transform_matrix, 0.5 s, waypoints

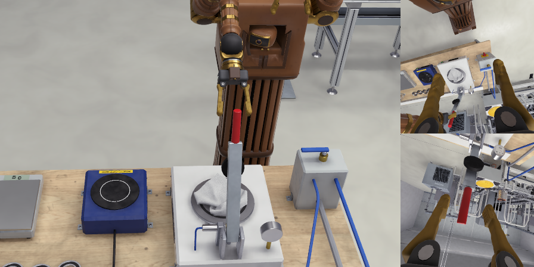R 725 -210 1417, 83 -1 -56, 1 100 0, 70. L 364 12 1552, 0 0 -100, 0 100 0, 100. Camera 2032 -473 2467, -75 10 -65, 8 100 5
right matrix: -0.564 0.009 0.826 0.725 0.001 1.000 -0.010 -0.210 -0.826 -0.004 -0.564 1.417; gripper: 0.070
left matrix: -1.000 -0.001 0.000 0.364 -0.001 1.000 0.004 0.012 0.000 0.004 -1.000 1.552; gripper: 0.100

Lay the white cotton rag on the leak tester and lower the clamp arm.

right matrix: -0.564 0.008 0.826 0.744 0.000 1.000 -0.010 -0.210 -0.826 -0.006 -0.564 1.416; gripper: 0.050
left matrix: -1.000 -0.001 0.001 0.365 -0.001 1.000 0.003 0.012 -0.001 0.003 -1.000 1.552
